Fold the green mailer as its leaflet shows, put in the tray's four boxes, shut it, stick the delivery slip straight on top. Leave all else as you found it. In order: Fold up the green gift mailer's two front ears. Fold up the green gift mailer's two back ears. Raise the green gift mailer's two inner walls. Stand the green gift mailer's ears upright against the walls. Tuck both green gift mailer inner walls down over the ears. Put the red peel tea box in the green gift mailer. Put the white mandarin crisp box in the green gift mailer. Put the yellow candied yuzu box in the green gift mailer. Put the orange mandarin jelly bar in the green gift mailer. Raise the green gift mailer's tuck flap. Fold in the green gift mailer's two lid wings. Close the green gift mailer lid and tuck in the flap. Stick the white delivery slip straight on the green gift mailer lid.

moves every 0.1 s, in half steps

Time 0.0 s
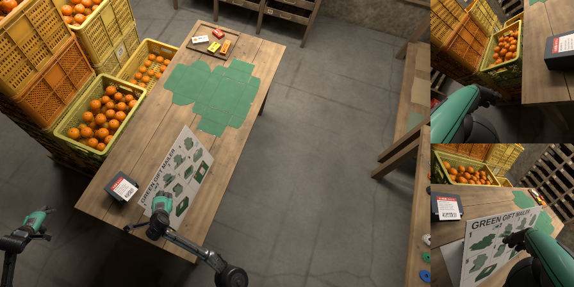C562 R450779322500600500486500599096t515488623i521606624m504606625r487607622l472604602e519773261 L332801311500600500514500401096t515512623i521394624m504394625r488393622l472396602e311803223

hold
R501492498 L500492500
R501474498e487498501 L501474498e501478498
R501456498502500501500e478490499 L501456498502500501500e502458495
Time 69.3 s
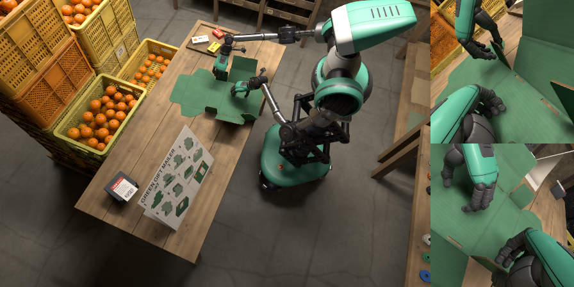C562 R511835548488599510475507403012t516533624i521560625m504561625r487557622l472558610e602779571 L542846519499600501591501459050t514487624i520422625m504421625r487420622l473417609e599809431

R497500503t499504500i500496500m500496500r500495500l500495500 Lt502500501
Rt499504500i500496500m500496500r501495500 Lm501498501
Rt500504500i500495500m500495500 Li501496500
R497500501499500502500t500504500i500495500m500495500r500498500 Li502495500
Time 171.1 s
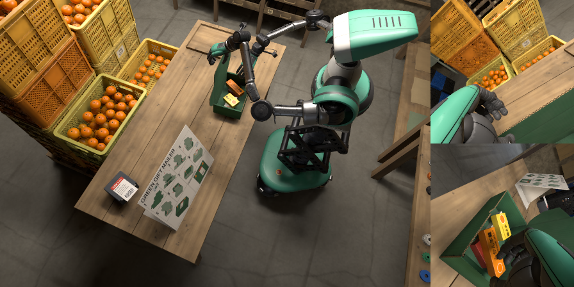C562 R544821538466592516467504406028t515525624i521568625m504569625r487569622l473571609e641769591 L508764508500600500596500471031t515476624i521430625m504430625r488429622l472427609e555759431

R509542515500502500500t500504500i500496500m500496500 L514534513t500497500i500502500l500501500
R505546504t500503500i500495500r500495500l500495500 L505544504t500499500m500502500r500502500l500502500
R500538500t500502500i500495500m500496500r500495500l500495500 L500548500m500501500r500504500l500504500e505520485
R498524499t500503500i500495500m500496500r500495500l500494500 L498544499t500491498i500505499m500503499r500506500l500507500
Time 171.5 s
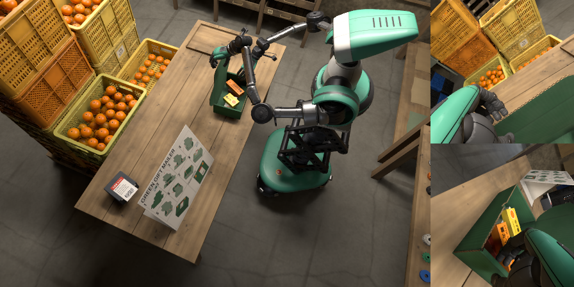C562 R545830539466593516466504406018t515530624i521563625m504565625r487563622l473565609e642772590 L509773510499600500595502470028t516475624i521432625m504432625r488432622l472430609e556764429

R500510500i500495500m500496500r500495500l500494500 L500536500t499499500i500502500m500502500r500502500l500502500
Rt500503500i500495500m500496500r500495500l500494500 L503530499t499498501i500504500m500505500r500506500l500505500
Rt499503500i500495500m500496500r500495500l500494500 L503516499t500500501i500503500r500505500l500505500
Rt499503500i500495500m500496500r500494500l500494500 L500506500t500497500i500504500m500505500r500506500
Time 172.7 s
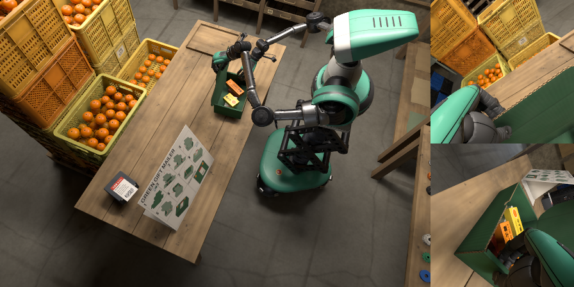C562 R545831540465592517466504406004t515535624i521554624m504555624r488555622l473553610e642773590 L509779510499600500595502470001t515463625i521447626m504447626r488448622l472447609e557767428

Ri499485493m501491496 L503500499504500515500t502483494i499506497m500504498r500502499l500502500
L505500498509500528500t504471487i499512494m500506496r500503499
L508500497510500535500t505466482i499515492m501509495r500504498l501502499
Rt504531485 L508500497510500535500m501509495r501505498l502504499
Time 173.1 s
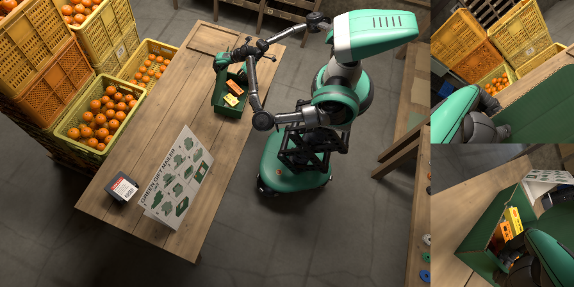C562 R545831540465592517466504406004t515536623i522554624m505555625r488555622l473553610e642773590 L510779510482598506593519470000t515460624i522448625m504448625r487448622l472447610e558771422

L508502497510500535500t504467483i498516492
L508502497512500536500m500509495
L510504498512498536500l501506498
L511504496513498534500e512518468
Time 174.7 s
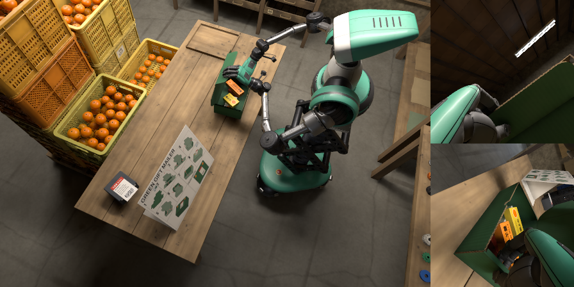C562 R545831540465592517466504406004t515536623i522554624m505555625r488555622l473553610e642773590 L517784507409528530526596490000t515460624i519447625m505448625r488447622l472446610e570788405

L470556508514498533500t505469484i500516492m500509495r501506497l504507497
L463556510512498527500
L495532502m500510495l502503499
L537508490501500498500m501510495l499500500
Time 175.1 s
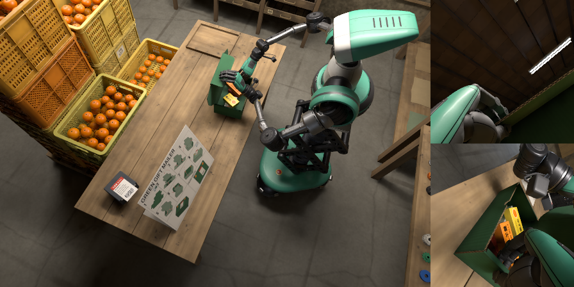C562 R545831540465592517467504406004t515536623i522554624m505555625r488555622l473553610e642773590 L513790508405507531506600497000t515460624i523447625m503447625r488448621l474451608e572791411

L561498482500500491500
L566498480500500491500e511504470
Rt505531485r501494497 L566502481498498490500
L561504482
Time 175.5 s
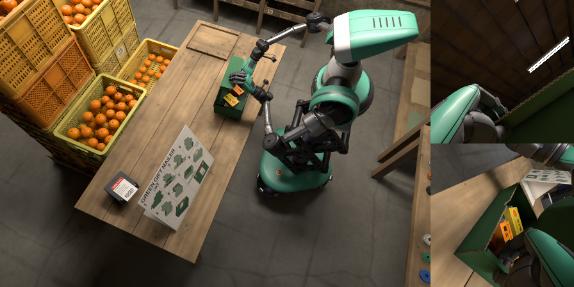C562 R545831540465592517466504406004t515536623i522554624m505555625r488555622l473553610e642773590 L527790504405512530511599496000t516460624i523448625m504448625r488448621l473450608e574793404

L538504489500500496500
L515502496
hold
hold
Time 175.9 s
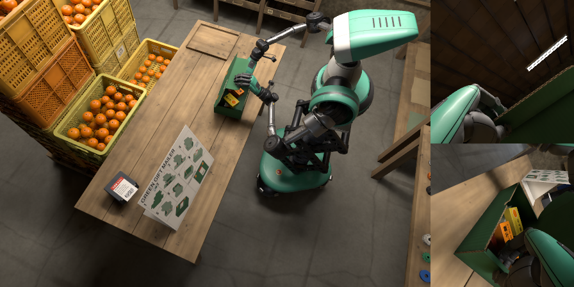C562 R545831540465592517467504406004t515536624i522554624m505555625r488555621l473553610e642773590 L531790503406514530513599495000t516460624i523448625m504448625r488448621l473449609e576793402

Rt504524491i499488495m500493497r500496498 L497498501499500497500t503475489i497512495m500507497r500503498
R503502499t501508498i499496499m500498499r500499500 L494494504500500496500t501491497i499504498m500502499r500501500
R503500499t500499500i500501500m500501500r500501500l500501500 L492490503500500496500t500501500i501500500m500499500r500499500l500499500
R500498500t500501500i499500500m501500500r501500500 L492490503500500496500i501500500m501500500
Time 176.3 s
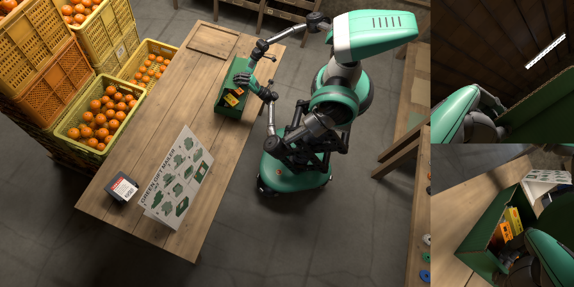C562 R545831539466592517466504406007t515533624i521555625m505556625r488556622l473553610e642773590 L530789503406516530515599494000t515462624i523447625m504447625r488447621l473449609e575793402

R500496500t500500499i500501500m500501500r500501500l500501500 L492490503500500496500i500499500m500499500r500499500l500499500
R500490500l500501500 L493490501500500496500
R500470500t500498499i501504500m500504500r500504500l500504500 L495490502498500495500t500502499i500497499m500497499r500497500l500498500
R500448500498502499500i500504500m500504500r500505500l500506500 L500486500498500495500i500497500m500497500r500496500l499495500
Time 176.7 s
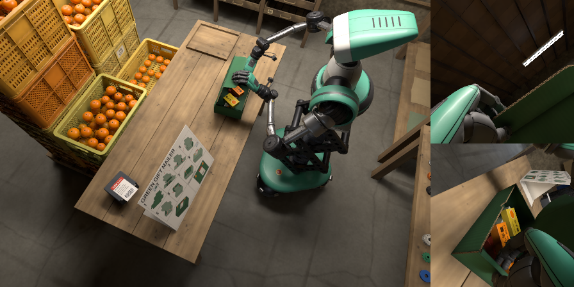C562 R545827540466593516466504406011t515532623i522558625m505558625r488559622l473556609e642772590 L529787504407520530519598493003t515463624i523445624m504445625r488445621l473446609e575792402

R502440496496504500500t500492500i500510500m500510500r500509500l499513500 L519474493499500493500t500508500i500492500m500491500r500492500l499488500
R503448493493508501500t500493501i500509500m499509500r500509500l500512500 L537464486498498490500t500504501i499496501m500495501r500495500l500489500
R508466488485516500500t500495501r500507500l500510500e512486508 L541470481497498488500t500507500i498492500m500492500r500491500l499488500e501494483
R511482485478524499500i500503501 L534486478497498483500t500508500i498491500m500491500r500490500l500490500
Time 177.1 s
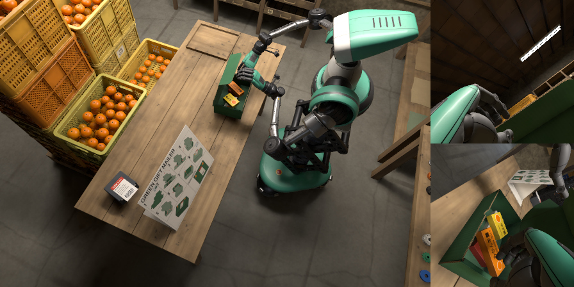C562 R546818537467594512458497409028t515525624i522567625m504568625r488568622l473570610e644769592 L536782500409528529527596492019t515470624i522437625m504436625r488436621l472432609e575792399

R511492485475528497500i499502500m500501500 L511516472497496472500i499492500
R510492492475530497500i499501500 L489544466499494464500
R510490498476530496500 L476552461498494462500
R510490502475530493500 L473546457498494462500
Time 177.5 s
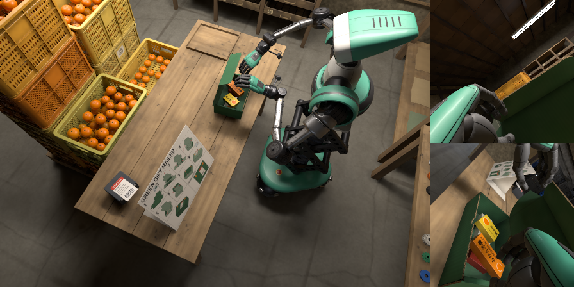C562 R548816536471596501439483423029t515525624i521568625m504568625r488569622l473571610e649768593 L534791493418551525551586491030t515476624i521431625m504430625r488430621l472427609e578791394

R510488507475530491500 L470538454498494462500
R509488513478530490500i500501500m500501500r500501500l500501500 L469532451498494462500e499474462
R507486519478528490500 L466526449498494462500e497466459
R505486522478528490500 L460520447498494460500e498462460
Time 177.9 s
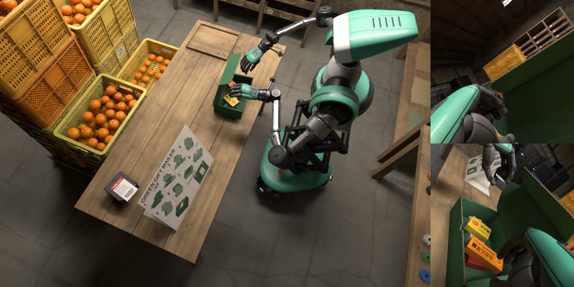C562 R550813538477597490423476441030t515525624i521569625m504569625r488570622l473572610e654767595 L527799483435573521573568492031t515476624i521431625m504430625r488430621l472427609e578786385

R504484526479530488500 L458512443500494461500e502458457
R503484528479530488500t500499500 L458508443502496461500e502454457
R500484533479530488500 L457504445504496462500e502452457
R500486535479530488500 L454500446506498463500
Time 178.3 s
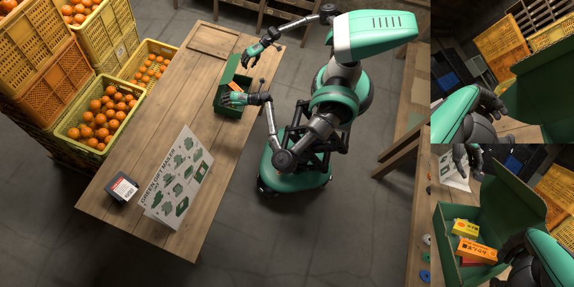C562 R551810544482596479410475464031t515524624i521569625m504569625r488570622l473572610e659764596 L519801471457588521589545496031t515476624i521431625m504430625r488430621l472427609e578777376

R495484540480530486500 L452496450510500463500
R493484541480528486500 L452496452512502464500
R489484543478528486500 L452496456515506467500
R487484544477530487500 L452494461518508469500
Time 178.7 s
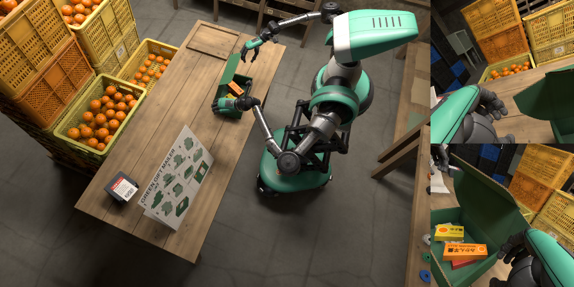C562 R550807551485594469403480484031t515524624i521569625m504569625r488570622l473572610e661762596 L510801463478593529597524496031t515476624i521431625m504430625r488430621l472427609e580767369

R483486547479530488500 L454496470522510470500
R478488549479528488500 L457498478525512474500
R471488549476526489500 L463504485528516477500
R465490548474526490500 L466506493528518482500
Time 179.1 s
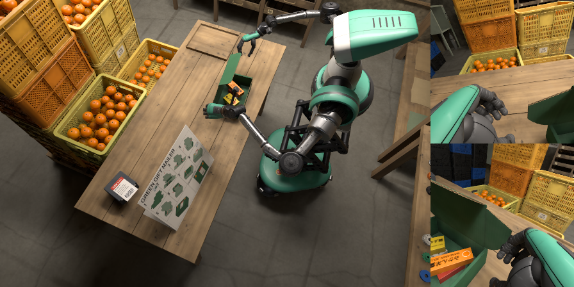C562 R544804562485588454401489510031t515524624i521569625m504569625r488570622l473572610e660762596 L501801459502588548599505487031t515476624i521431625m504430625r488430621l472427609e581764367

R459492547473526492500 L470508499528520486500
R452496544473524492500 L472510505527520488500
R442500540470520493500e455518488 L474514508526520490500
R440502535469518495500 L479514512524518491500
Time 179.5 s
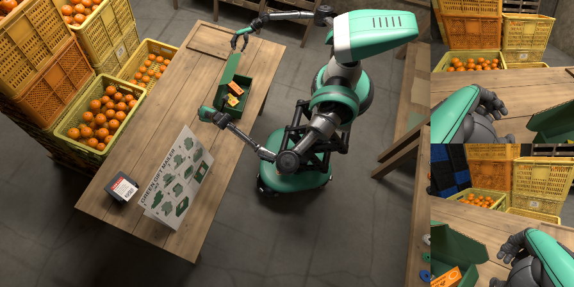C562 R533802571481577439404498527031t515524624i521569625m504569625r488570622l473572610e652766595 L496803461518576562596500473031t515476624i521431625m504430625r488430621l472427609e579767370

R460502521481512498500 L488510508515512496500
R486502507493504501500 L498504504
hold
hold
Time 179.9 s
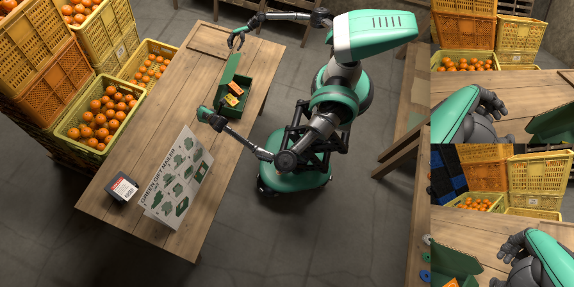C562 R530803572479573435405500530031t515524624i521569625m504569625r488570622l473572610e648768593 L495803461521573565595500469031t515476624i521431625m504430625r488430621l472427609e578770373

hold
hold
hold
L499500502
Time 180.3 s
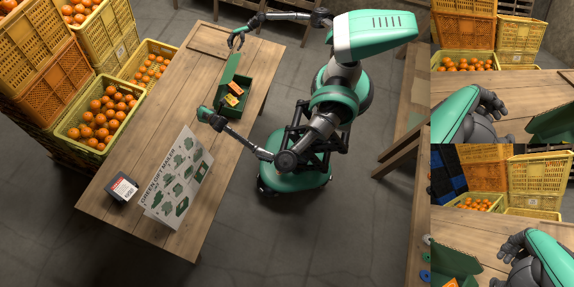C562 R530803572479573435405500530031t515524624i521569625m504569625r488570622l473572610e648768593 L495804462521573565595500469031t515476624i521431625m504430625r488430621l472427609e578770373

hold
L500500500
hold
hold
R493498477t500501500 L516500518500496500500l500501500
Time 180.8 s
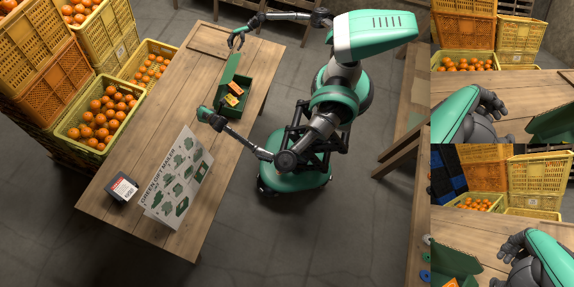C562 R530803572479573435405500530031t515524624i521569625m504569625r488570622l473572610e648768593 L495804462521573565595500470031t515476624i521431625m504430625r488430621l472427609e577770373

R485498456t500503500i500499500m500498500r500498500l500498500 L529498537t500499500i500501500m500502500r500501500l500502500
R482498443t500504499m500499500 L530498551500498500500t500495500m500501500
R482498448t501512497i500495499m500497499r500495500l500495500 L521500556t500499500m500502500r500502500l500502500
R483500455t500504500i500497500m500496500 L513500554t500496500i500504500m500505500r500504500l500505500e485506519
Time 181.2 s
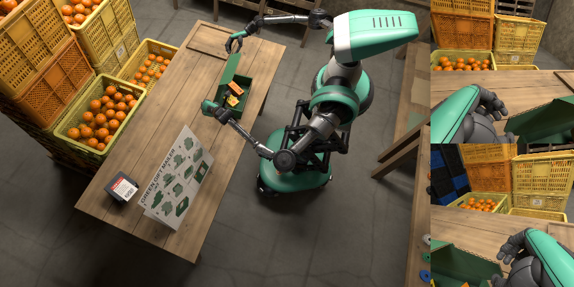C562 R526802561479573435405500530020t516532623i521566625m504567625r488566622l473568610e645769592 L501804472519573565596500471027t515474624i521432625m504432625r488431621l472430609e577771374

R488500464i500497500r500495500l500495500 L511500544t500497500r500504500l500505500
R492498479t499499502i500498501m500497501r500495500l500494500 L506498525i500504500m500505500r500504500l500505500
R499498493t500502501i500497501m500496501r500495500l500494500 Lt500497500i500504500m500505500r500504500l500505500
Rt500504500i500496500m500495500r500495500l500494500 Lt500497500i500504500m500505500r500504500l500505500
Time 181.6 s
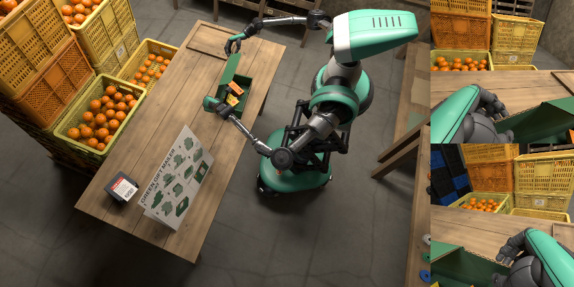C562 R524803557479573435405500530016t515532625i521563626m504562626r488560622l473561610e643769591 L502804477519573565596500471017t515470624i521437625m504439625r488437621l472436609e575771376

Rt500505500i500494500m500494500r500495500l500494500 Lt500497500i500504500m500505500r500504500l500505500
Rt500505500i500494500m500494500r500495500l500494500 L500500500t500497500i500504500m500505500r500504500l500505500
Rt500505500i500495500m500495500r500495500l500494499 Lt500496500i500504500m500505500r500504500l500505500
Rt500505500i500494500m500494500r500495500 Li500504500m500505500r500504500l500505500
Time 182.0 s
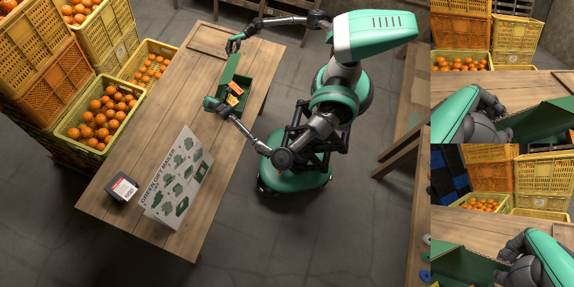C562 R525803557479573435405500530004t515537625i521557626m504555626r488555622l473554609e643769591 L502804477519573565596500471007t516466624i521442625m504445626r488442621l472443609e575771376

R500500500500504500500t500501500i500494500m500494500 L500500500500496500500t499496500i500505500m500505500r500505500l500505500
R503500499500516500500t500503499m500498499r500498499l500499500 L504500500500484500500t499496500i500505500m500501500r500505500
R506500496500528500500t501517494i500494497m500497498r500497498l500498500 L509500500500472500500t500496500i500505500r500505500
R509500495500534500500t503530487i499489494m500495496r500496498e519488511 L512500499501466498500t501494498i499503499m500503498r500507500l500504500
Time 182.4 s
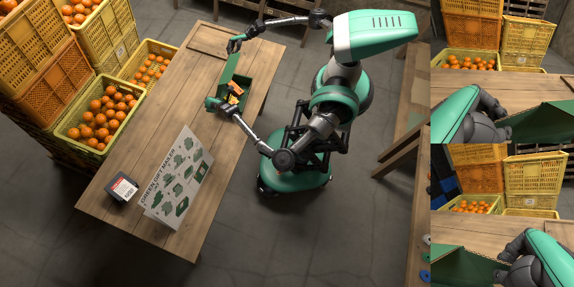C562 R525803557471573439410500543000t515538625i521551625m504553626r487554622l473552609e645768592 L502804477510573567599500485001t515463625i521447626m504446626r488446622l472447609e576771375

R507498494500536500500t505536481i499485491m500492495r501495498 L511500500501466498500t502482493i499508496m500508497r500503499
R507498494500536500500t505534482i499485492m501491495r501494497 L510502502500464500500t504471486i499514493m501511495r501506497
R507498494498536499500t505533483i500484492m501490495r501493497l500499500 L510502502500464500500t504468483i499515492m501510495r501507497
R509500495498536499500 L513502501501464498500t504468484m501511495r501506497l500501500e505518509
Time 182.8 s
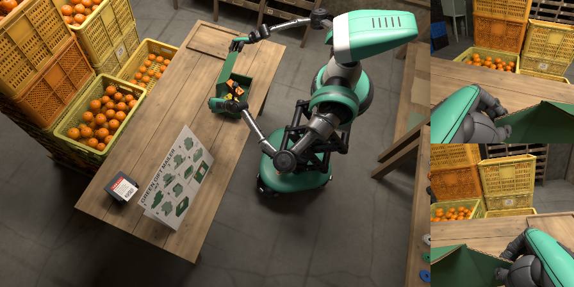C562 R526803556456574448424500565000t514540624i520552624m504553625r487555622l473550609e648769593 L504804477492573568599500511000t516461624i522449624m505448625r487447622l472450609e578774374

R510500493500538500500 L513502501501464498500i497514493e501518513
R510498492500538500500 L514502502498462499500r501507497
R511498490499538502500 L516504503498462499500m500511494r501507497
R512498488499536502500 L516504503501462498500
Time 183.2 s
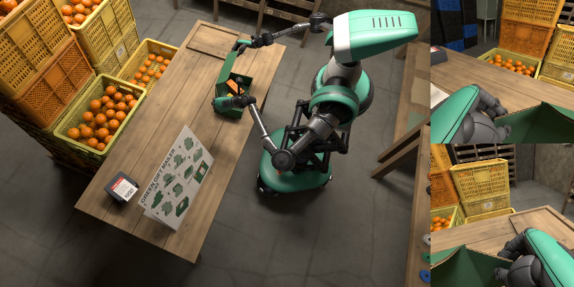C562 R528803555443573462444499583000t515540624i522551624m503553625r487555622l473550609e647774591 L506803477474573563593501537000t515461624i522450624m505448626r487446622l472451609e578779378

R513498486498536499500 L520504505501462498500
R513498482498538499500e470522480 L523506508501462498500
R513500475500538500500 L527506514499462497500
R513500462500536500500 L532506526499464497500
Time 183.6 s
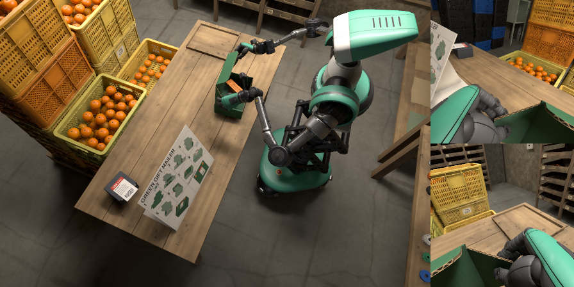C562 R531803551435573478468499595000t515540624i522551624m503553625r487554622l473550609e641779586 L511804478458573554580500561000t516461624i523449624m505448626r487447622l472451609e577786387

R510500448498536499500 L537504539501464498500
R498498436498534499500 L533504554501466498500e483532596
R488500433500530500500i497481491m501490495 L527504561498470499500e481522601
R489500451500516500500 L517504545498484499500t501470484i497519491m500509495r500501500
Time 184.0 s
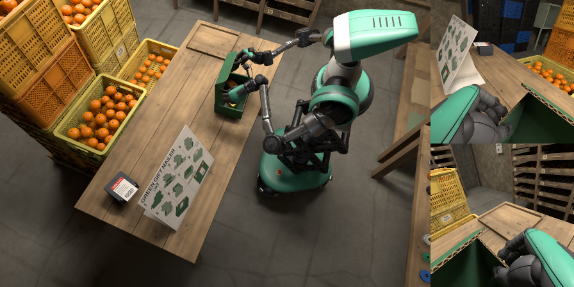C562 R531803542432573495492499600000t518542624i521557626m503552625r488548619l473550609e629786575 L516803487446573542562501578000t519459624i523444626m505449625r488453619l472451609e574793404

Rt501530484i498479491m501492496 Li497519492
L507504514502504496500t499471485i498522490
Rt500529485i500475489m502490495
L502504510t499473486m501511495
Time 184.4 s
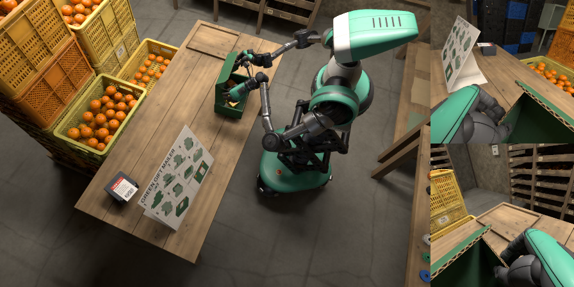C562 R530803541432573497494498600000t518543623i519558626m504554626r488548619l473550609e626787573 L516804488445573541561501580000t519458623i519444626m504448625r488453620l472451609e574793408

Li501520491
Rt499527486i500477490
Lt497473486i501523489
Rt498527486i499475488m500489494
